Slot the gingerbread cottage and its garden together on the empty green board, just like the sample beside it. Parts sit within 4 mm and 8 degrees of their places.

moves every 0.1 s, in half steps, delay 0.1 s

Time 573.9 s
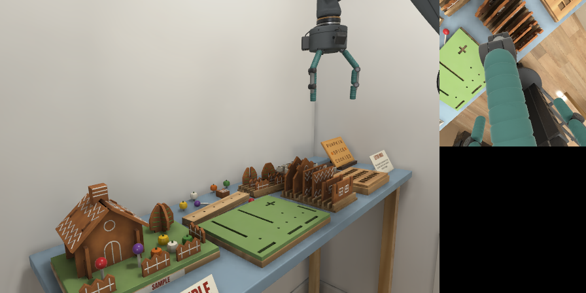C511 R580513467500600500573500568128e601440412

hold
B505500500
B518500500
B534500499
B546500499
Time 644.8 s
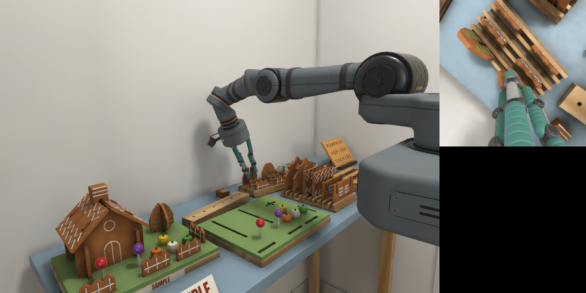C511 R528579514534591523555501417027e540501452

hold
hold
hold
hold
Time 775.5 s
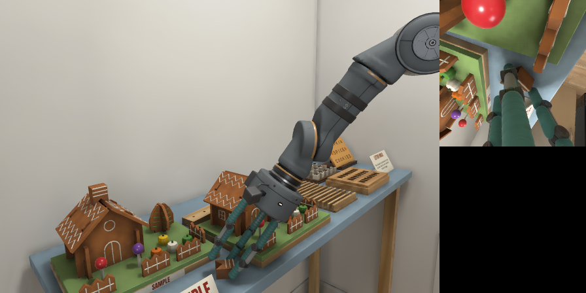C511 R503589387442582497581558505048e586488375

R527462502500502500505e517452497
R527462502496514499500
R517476503492526500500
R507490502490532498500
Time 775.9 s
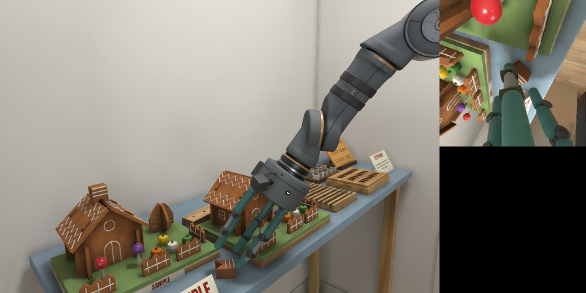C511 R507584387442581498581558503049e589481374

R503496500490534498500
R499498499487536498500
R497500503489536500500
R499500504490536498500
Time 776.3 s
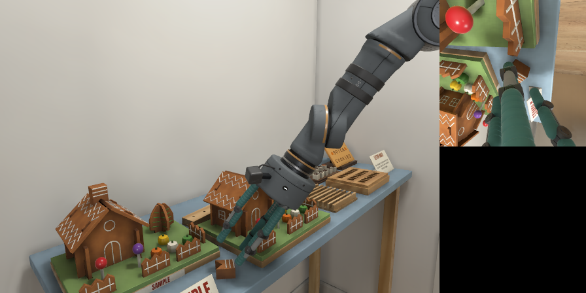C511 R508582388443582506579557475053e589478371

R500502500490536498500
R499500501489536500500
R499500501489536500500
R500498503489536500500
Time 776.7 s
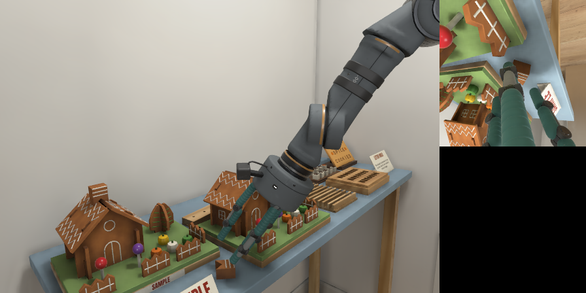C511 R508582388446583515569553451053e586477368

R500498500490536498500
R500500500490536498500
R499502499490536498500
R499500501489536500500
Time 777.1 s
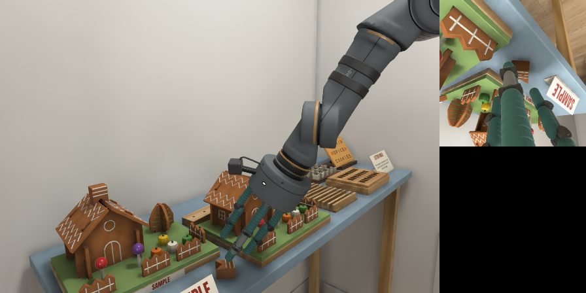C511 R508581388451585521555549432053e582475367

R499498501489536500500
R500500503490536498500
R500500500490536498500e480500494
R500500500490534498500
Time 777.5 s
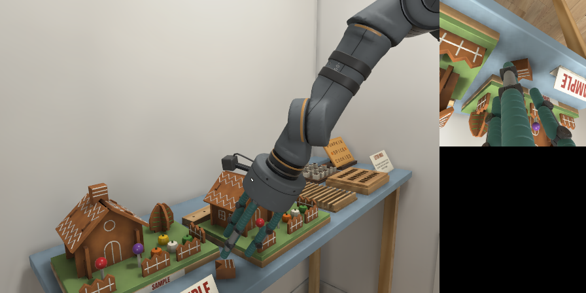C511 R507581389458587527532541415053e577473366

R501500499489534500500
R500500500489536500500
R499500501490536498500e469490502
R499500501490536498500
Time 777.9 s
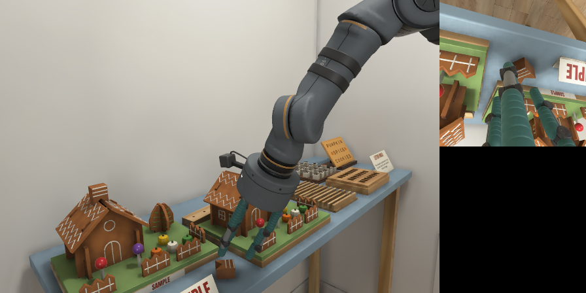C511 R508582389466589529508534406053e574473366

R500500500489536500500e469488505
R500500500489536500500
R500500500490536498500
R499498499490536498500
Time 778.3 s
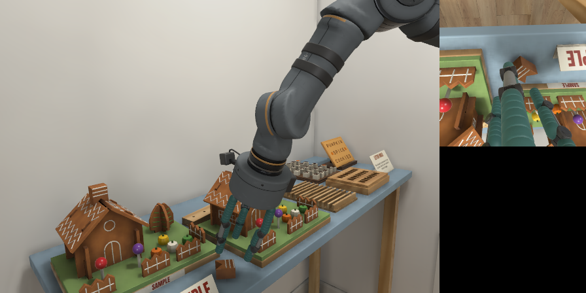C511 R508582389473592530486527405053e567470367

R499500499489536500500e470490507
R500500500489536500500e464482509
R500500500490534498500e462482509
R500502500490534498500
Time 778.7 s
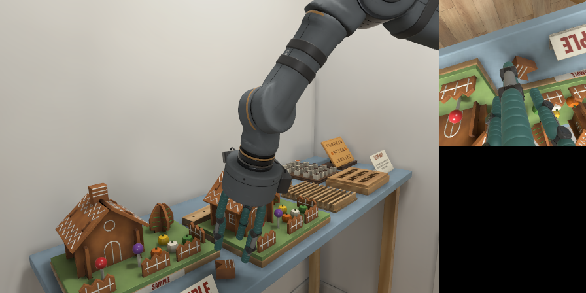C511 R507581389483595528457518411053e561468368

R499498499489536500500
R501498499489536500500
R500500500490536498500e456476506
R499502501490536498500e442468506
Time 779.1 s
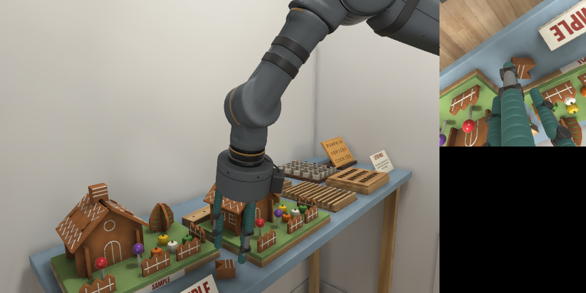C511 R507581388489596524438512422053e556467370

R494502497489534500500e446466505
R500500500490532498500e453472504
R501496501492530500500e456472501
R500500500494526500500e459480495
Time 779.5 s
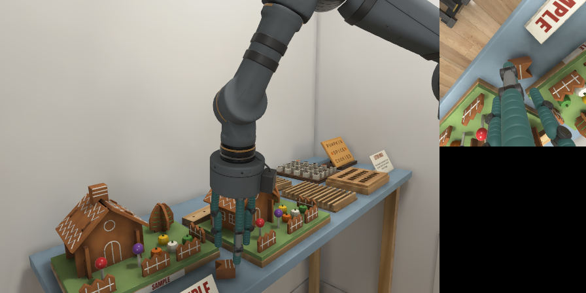C511 R507581388495598518420507440053e544460371

R499500499496518499500e465486492
R497500500497512500500e473490493
R500500503497510500500e473492490
R501498501499510499500e478492486
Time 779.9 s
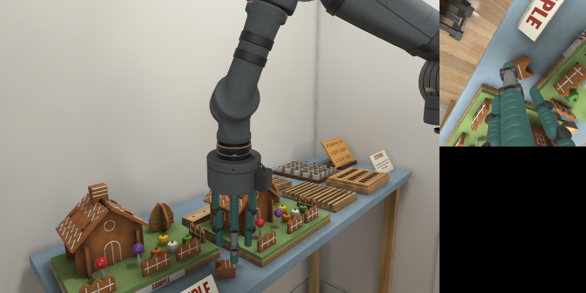C511 R507581388498599513411504455053e537457370

R501498499499508499500
R503500500500506500500e493498490
Re493500490
hold
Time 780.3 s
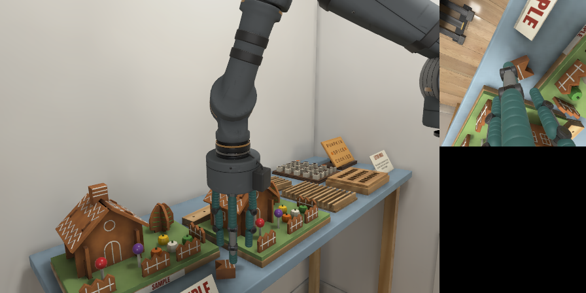C511 R507581388499599512408504460053e534456368

hold
hold
hold
hold
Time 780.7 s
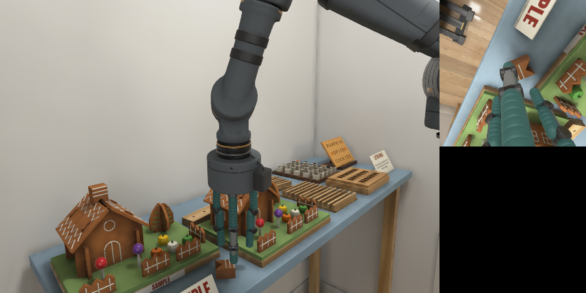C511 R507581388499599512408504460053e534456367

R499502499501506501500
R500504497500512503500
R503504497499514504500
R503504497500514506500
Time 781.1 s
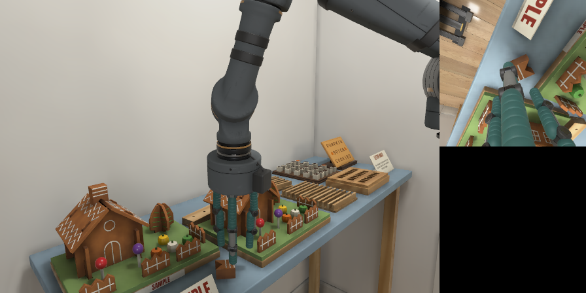C511 R507582388499599513407503463053e533456367

R501504496501514504500
R501506496500514503500
R501506499500516503500
R501506499500516506500
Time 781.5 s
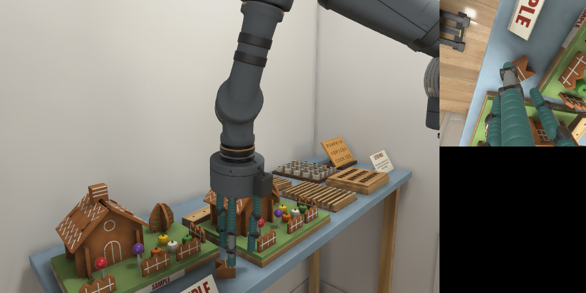C511 R508583387497599513403500474053e533456367

R500504497500514506500
R500504497501514504500
R500504497501514504500
R503506497500514503500
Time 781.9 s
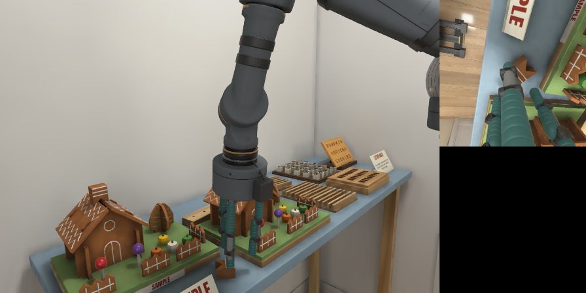C511 R508584386494599513401496486053e533456366

R500518500500510503500
R499530504
R496538504500502500500
R497534506
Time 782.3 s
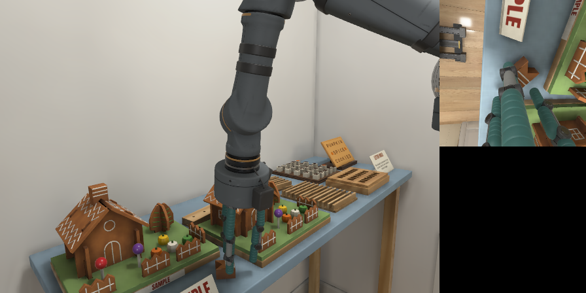C511 R508588386493599514400494493053e531459366

R499520504
hold
hold
R500500500500500500482
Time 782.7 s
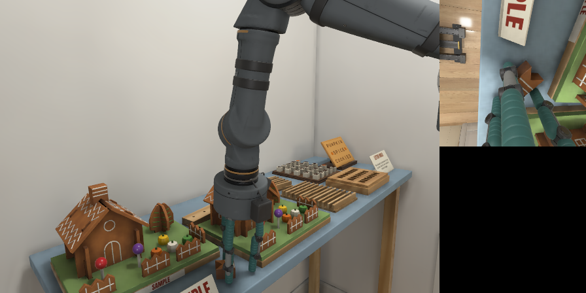C511 R508592387494599514400495493053e529463367

hold
hold
hold
hold
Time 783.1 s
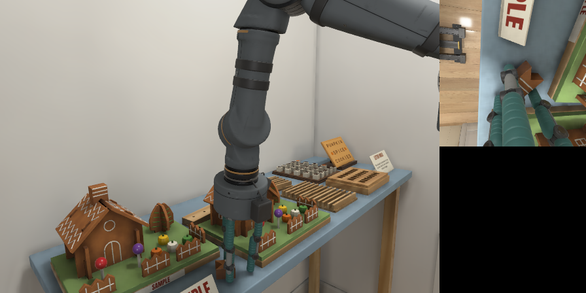C511 R508592387494599514400495493042e529463367

hold
hold
hold
R500480506506494497500
R501458513513488496500
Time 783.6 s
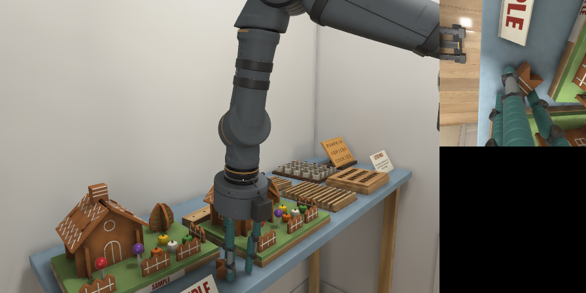C511 R508592387494599514400495493038e529463367

R504446518520482492500
R507446524524478488500
R505446528526474486500
R505446531527474488500
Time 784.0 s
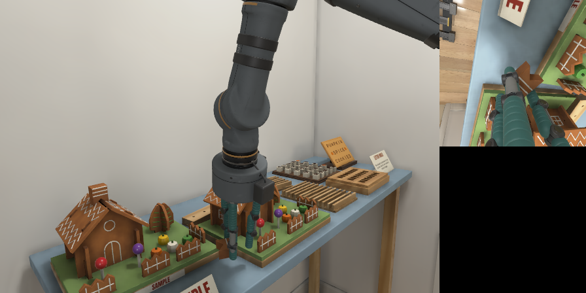C511 R509581392497596528402503478038e532457360

R505448528527474488500
R505448526529476486500
R507446527529474486500
R505446528527474488500
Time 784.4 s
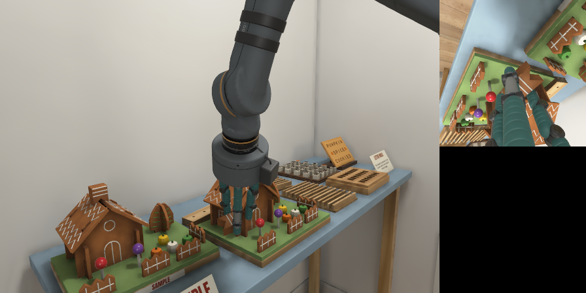C511 R510571397499590543408516464038e535452352

R505446528527476488500
R505448526529476486500
R505448526529474486500
R505448528527474488500
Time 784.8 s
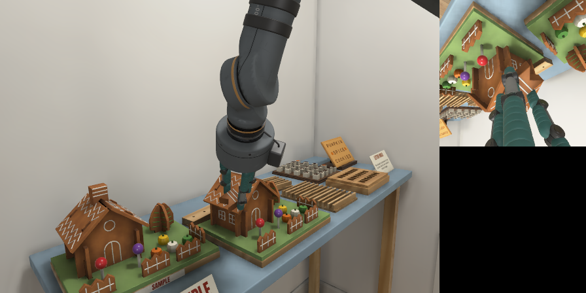C511 R511558403496578562420535451038e539448346

R505452528526474486500
R505456528527476485500
R504462527527476488500
R504466527527474488500
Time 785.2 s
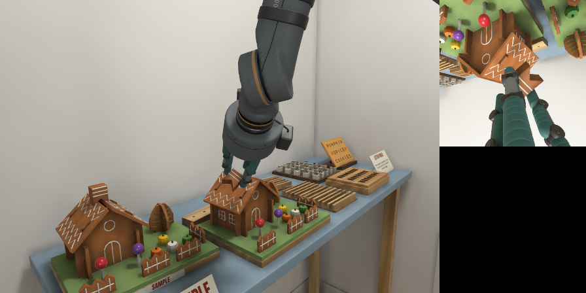C511 R512548409490566575435552445038e541445343

R507472527527474488500
R505478526529476486500
R502482525529476486500e494520514
R501486524527474488500e501528518
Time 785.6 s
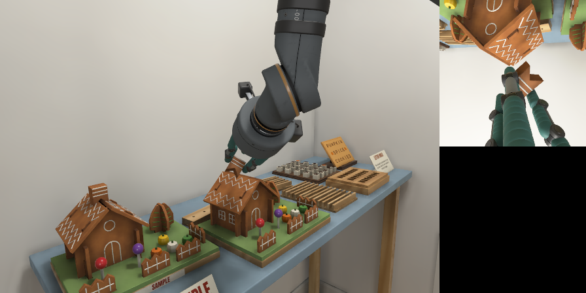C511 R513542414481553583449567446038e541447345

R504492524526474486500e505532526
R507494524526474486500e509538533
R505496526527474488500e516540537
R502496525527474488500e523544536
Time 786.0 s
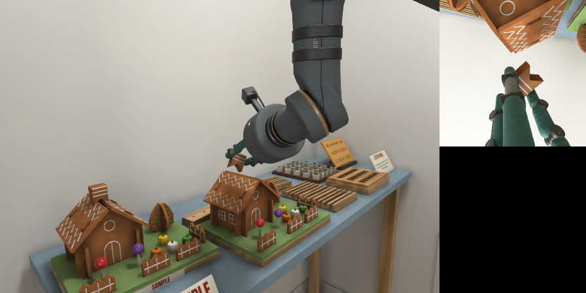C511 R514540420467537587469583453038e543453350

R504496524527474488500e532542539
R505496523527474488500e532540547
R505498523526474486500
R504496527526476486500
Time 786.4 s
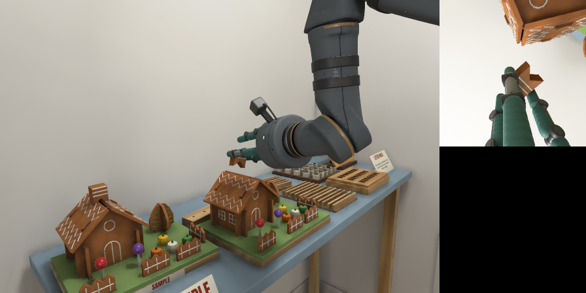C511 R514539424455525586483592464038e549462359

R504496524527474488500
R502498523527474488500
R504506524527474488500
R502516523523476489500
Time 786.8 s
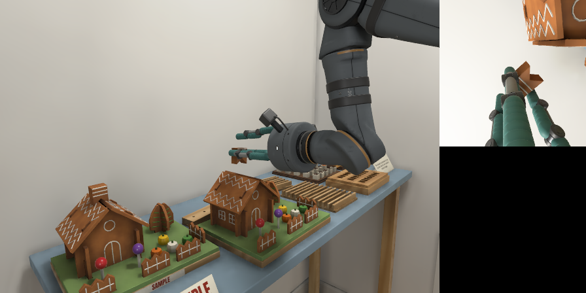C511 R515539430440512579499599484038e557470373

R504532516516484493500
R503542509510490496500
R501532501
hold
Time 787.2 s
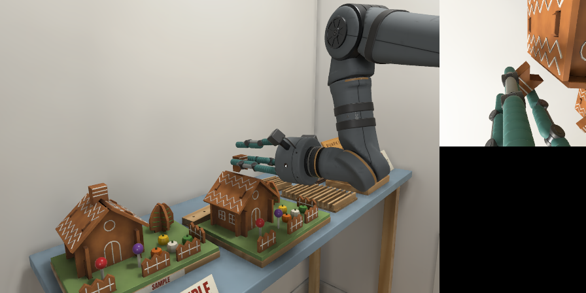C511 R515545433432507573505600495038e564480385

hold
hold
hold
R500506500
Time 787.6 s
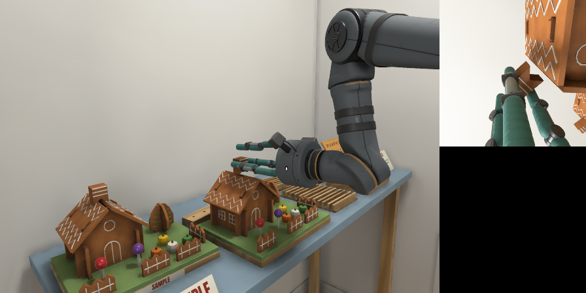C511 R515546433432507573505600495038e564482385

R500510500
R500512500
R500512500
R500512500
